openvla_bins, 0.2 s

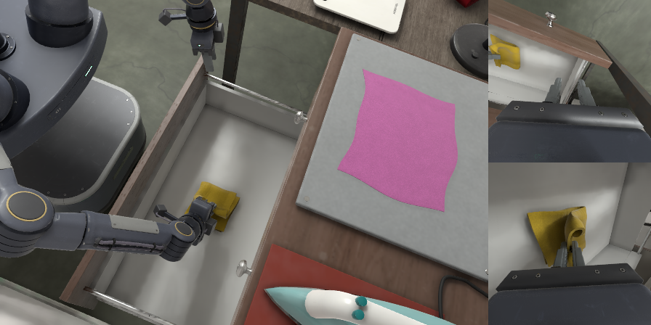R -92 129 1033, 27 -20 94, 33 -90 -28, 9. L -89 -268 987, 7 50 86, 10 -87 49, 32. Camera 1408, 12 -42 -90

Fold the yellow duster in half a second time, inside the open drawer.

125 136 132 130 129 127 0 128 128 128 128 128 128 75
